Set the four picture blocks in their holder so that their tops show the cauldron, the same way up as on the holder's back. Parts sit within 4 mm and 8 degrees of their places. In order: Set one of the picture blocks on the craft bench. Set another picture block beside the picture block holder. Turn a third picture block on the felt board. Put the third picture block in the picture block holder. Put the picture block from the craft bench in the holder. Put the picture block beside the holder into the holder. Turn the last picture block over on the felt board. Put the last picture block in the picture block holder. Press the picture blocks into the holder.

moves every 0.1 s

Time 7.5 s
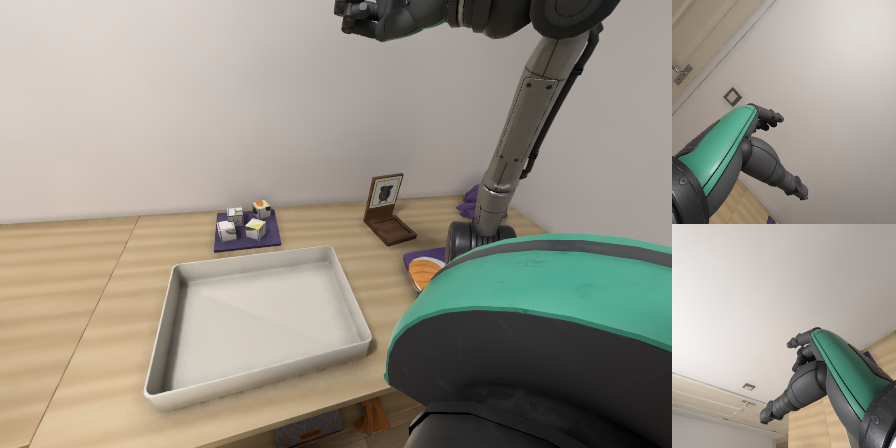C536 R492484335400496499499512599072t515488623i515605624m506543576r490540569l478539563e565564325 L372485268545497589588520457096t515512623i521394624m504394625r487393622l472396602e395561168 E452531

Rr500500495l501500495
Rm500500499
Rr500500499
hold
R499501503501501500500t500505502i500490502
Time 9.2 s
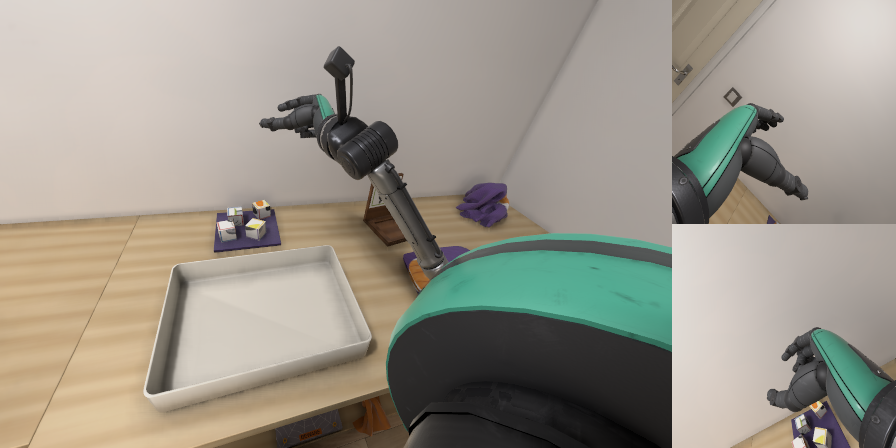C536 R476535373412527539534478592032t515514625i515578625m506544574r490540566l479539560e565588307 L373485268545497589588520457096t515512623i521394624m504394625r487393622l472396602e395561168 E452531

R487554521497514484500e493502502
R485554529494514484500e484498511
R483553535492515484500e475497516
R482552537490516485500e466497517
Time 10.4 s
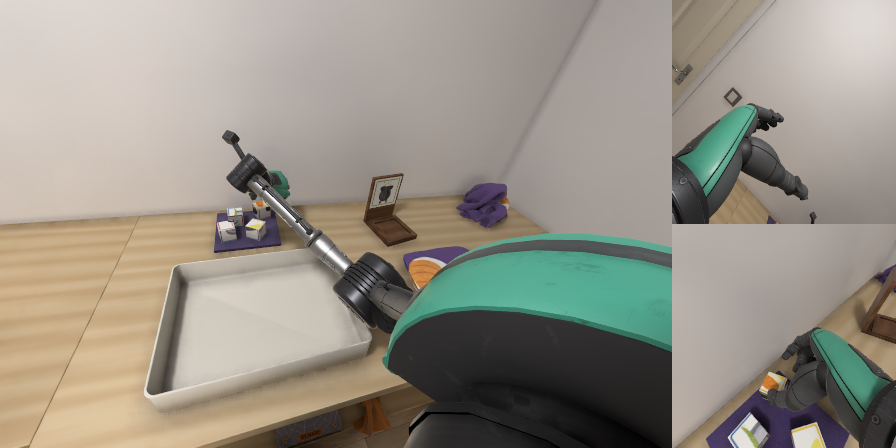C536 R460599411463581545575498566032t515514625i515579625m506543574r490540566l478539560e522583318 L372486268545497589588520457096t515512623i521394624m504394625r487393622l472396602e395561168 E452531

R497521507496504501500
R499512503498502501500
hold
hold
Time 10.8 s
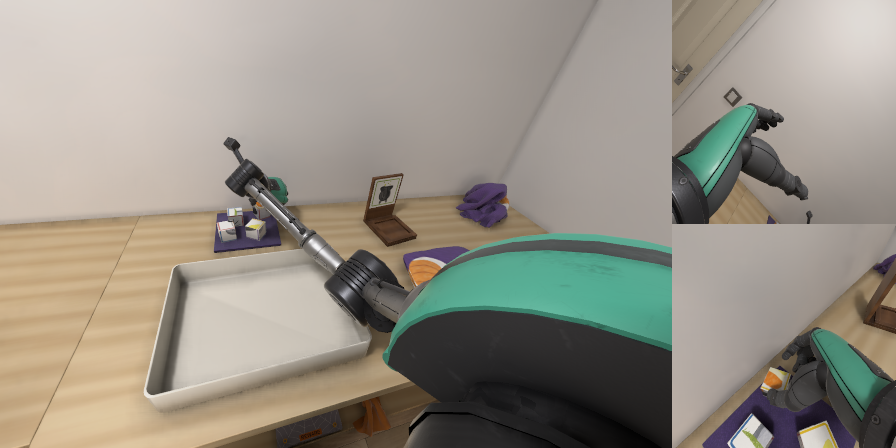C536 R459604412463582544577500564032t515514625i515579625m506543574r490540566l478539560e519581318 L372485268545497589588520457096t515512623i521394624m504394625r487393622l472396602e395561168 E452531

hold
R500500500
hold
R498502499
R495505498500501500500
R494511498
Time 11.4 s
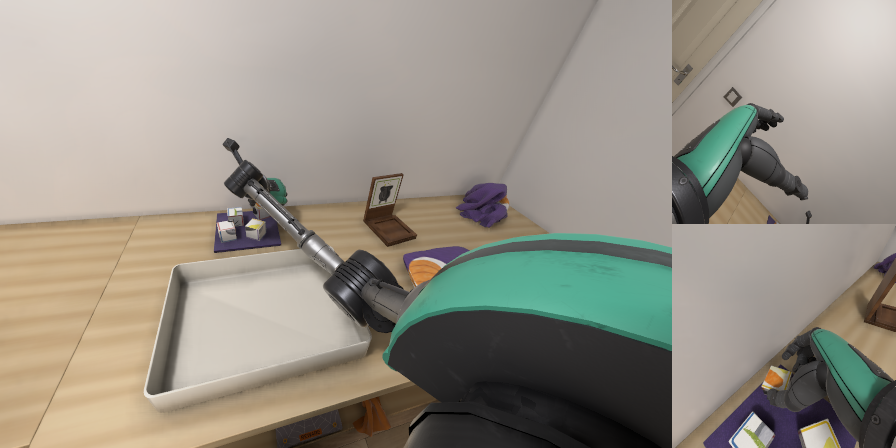C536 R458605412463582544577500564032t515514625i515579625m506543574r490540566l478539560e518581317 L372485268545497589588520457096t515512623i521394624m504394625r487393622l472396602e395561168 E452531

R495515498500501500500t500502500i500498500
R498515499t500508500i500492500
R499511499t500502500i500498500
R500506500t500509499i500491499m500500499r500500498l500500499
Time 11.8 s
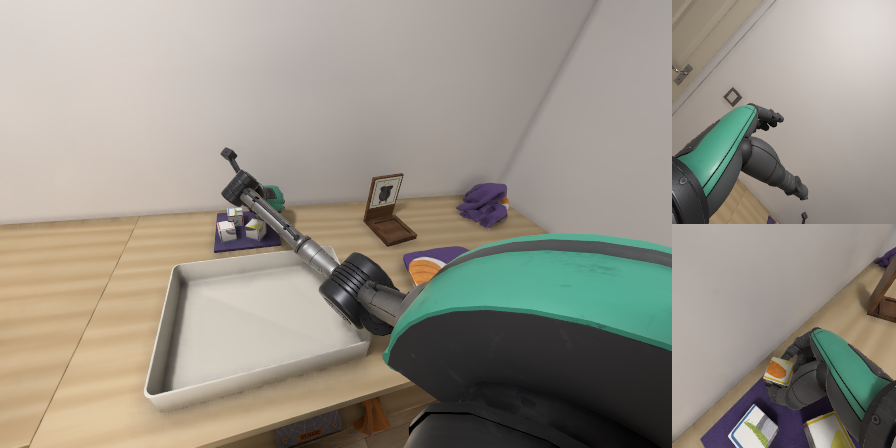C536 R457610412464582544577500563026t515518625i515575625m506543574r490540566l478539560e517582316 L372486268545497589588520457096t515512623i521394624m504394625r487393622l472396602e395561168 E452531

Rt500503500i500496500m500500501r500500499l501500500
Rt500504500i500495500r500500501
Rt500505499i500495499m501500500r500500501
Rt501514497i502486497m500500497r500500497l500500498
R503499499500502500500t501520495i502481495r500500497
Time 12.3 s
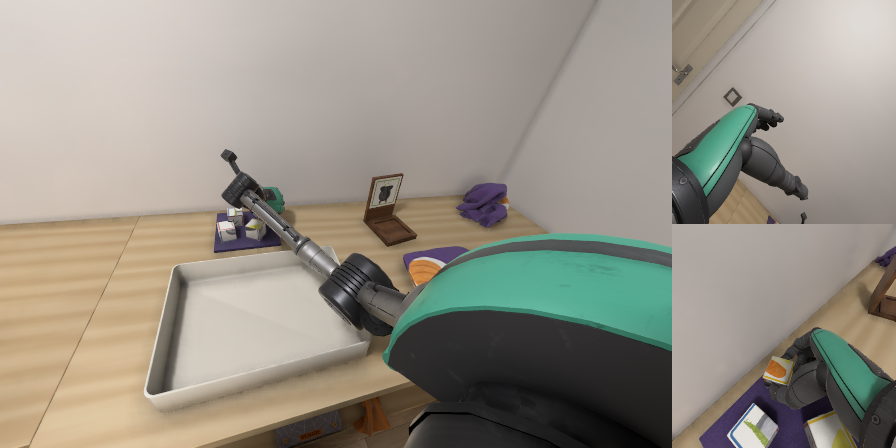C536 R457611412464582544577500563021t515522624i516572625m506543573r490540564l479539559e516582316 L372485268545497589588520457096t515512623i521394624m504394625r487393622l472396602e395561168 E452531

R510498499500505500500t501517496i502484496m500500497r500500497l501500497e505501502
R520496498500510500500i501483496m500500497r500500497l501501497e508502502
R532493498500516500500t501515497i501484497m500500497
R545490497500522501500t501514497i501485497m500500497r500500497l500500498
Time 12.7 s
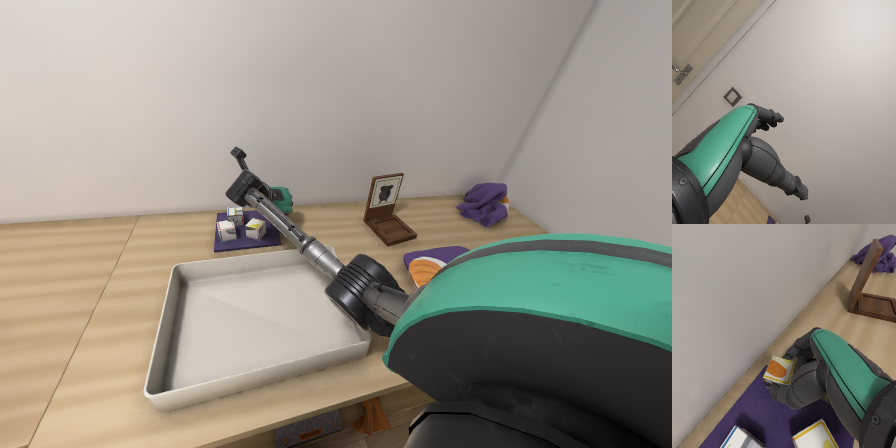C537 R467609411472582550587500549021t515522624i514572625m506543569r490540561l479540555e519583316 L373485268545497589588520457096t515512623i521394624m504394625r487393622l472396602e395561168 E452531

R556488497500528500500m500500497r500500497l500500498
R561490496500531500500t501514497i502486497m500500497l500500498
R559493497500530500500m500500497r500501497l500501498
R551498497499526500500
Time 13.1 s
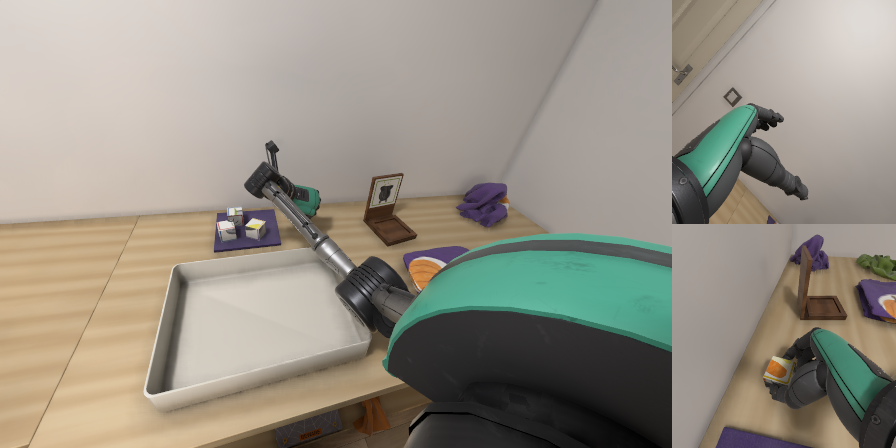C536 R491606410493582557599501511021t515522624i514572625m506543565r490540558l479540553e523584317 L373485268545497589588520457096t515512623i521394624m504394625r487393622l472396602e395561168 E452531

R540503498499521500500t501513498m500501498l500501498
R527506499500514500500m500501498r499501499
R514508500500508499500i502487497l500501499
R506507500t501513497m500501499r500501499
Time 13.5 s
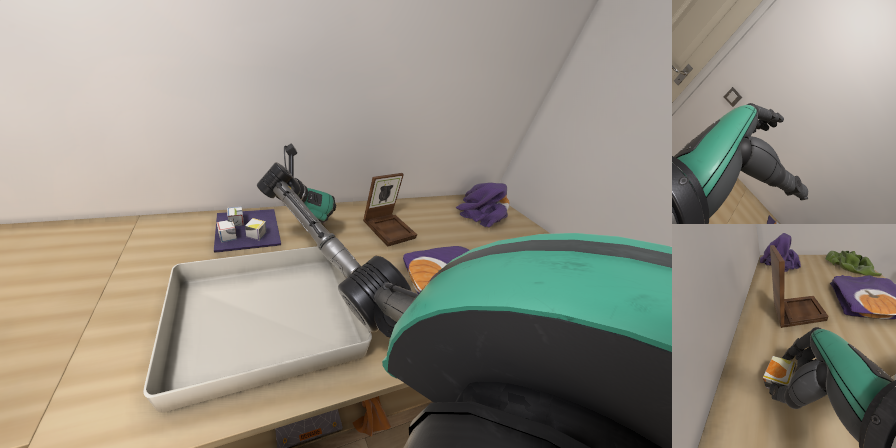C536 R501609409503582557600500494021t515522625i515571625m506544563r490541557l478541551e525584317 L373485268545497589588520457096t515512623i521394624m504394625r487393622l472396602e395561168 E452531

hold
hold
Rr499501499
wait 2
R500502500
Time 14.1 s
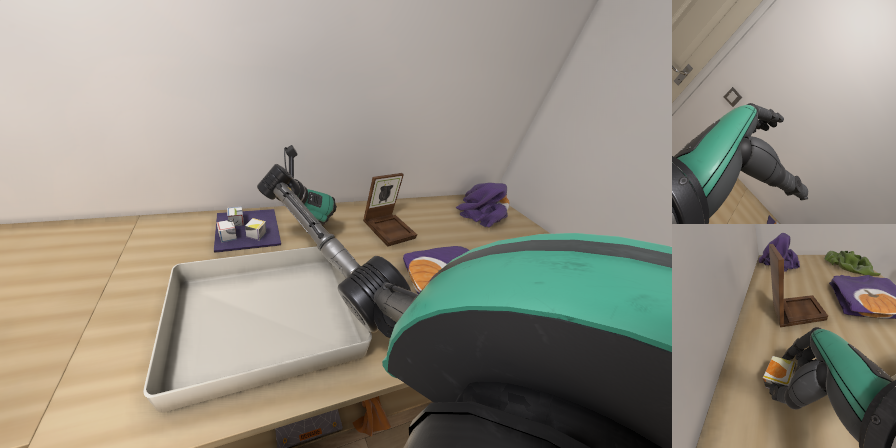C536 R501609409504582557600500494022t515521624i515571625m506545563r490543556l478542551e524584317 L373485268545497589588520457096t515512623i521394624m504394625r487393622l472396602e395561168 E452531

R499505500500500501500
R499508499
R500508499500499501500t501511498i502490498
R500506500t500504499i500496499
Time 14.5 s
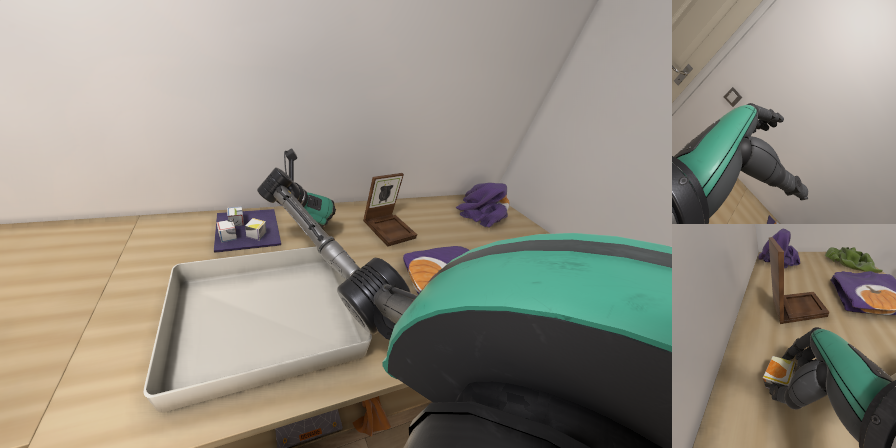C536 R501612409502582557600501494022t515521624i515571625m506545563r489543556l478542551e524585316 L373485268545497589588520457096t515512623i521394624m504394625r487393622l472396602e395561168 E452531

R500504500t500499500i500501500
R500502500t500499500
Rt500498500i500502500
Rt500498500i500502500
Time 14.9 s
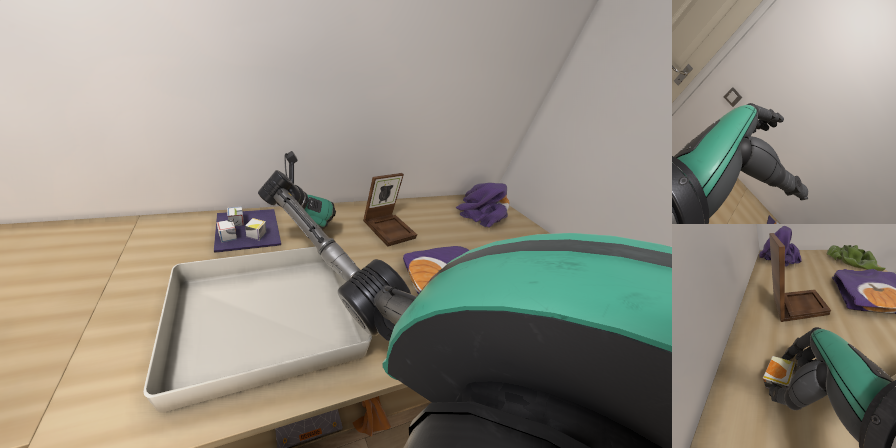C536 R501613409502582557600501495025t515519624i515573625m506545563r489543556l478542551e525585316 L373485268545497589588520457096t515512623i521394624m504394625r487393622l472396602e395561168 E452531

Rt500497500i500503500
Rm500499502r500499502l500499501
R500498499t500499500m500499506r500499504l501498503
R500494497m500498507r500498507l501498505
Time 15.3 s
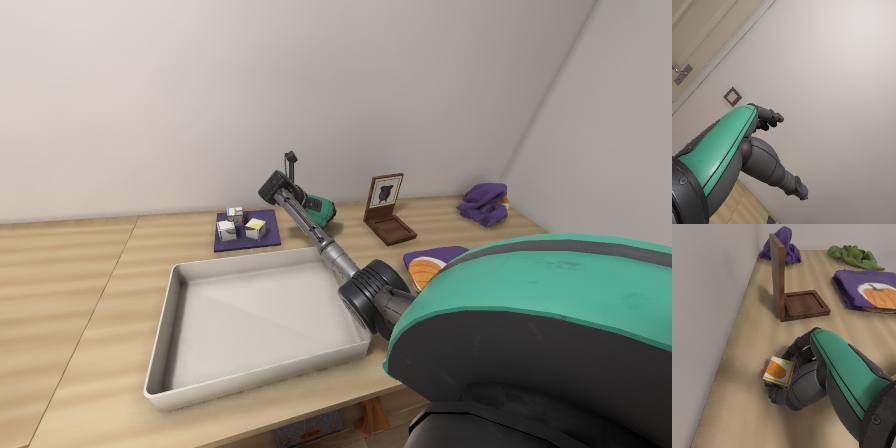C536 R500613409502582557600501495028t515517624i515576625m506544567r490541559l478540553e525585316 L373485268545497589588520457096t515512623i521394624m504394625r487393622l472396602e395561168 E452531

R500488494m500499507l500499503e504499502
R499482491m500500506r500500504l500500502e505499502
R494477488500499500500t500499500i500502500r500501503l500500502
R486476484499496500500r500500502
